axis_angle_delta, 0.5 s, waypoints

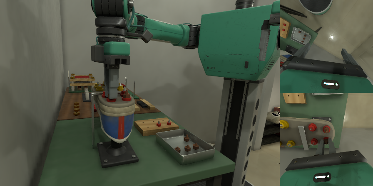R 754 -57 191, 1 0 -100, 23 97 0, 15. L 474 253 295, -1 0 -100, 0 100 0, 110. Camera 1001 299 286, -68 -70 -21, -72 69 4

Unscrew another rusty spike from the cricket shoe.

right position: -0.1 0.0 0.0; rotation: 0.00 0.00 1.00 28.9; gripper: 3.0
left position: 0.0 0.0 0.0; rotation: 0.07 -1.00 0.00 0.3
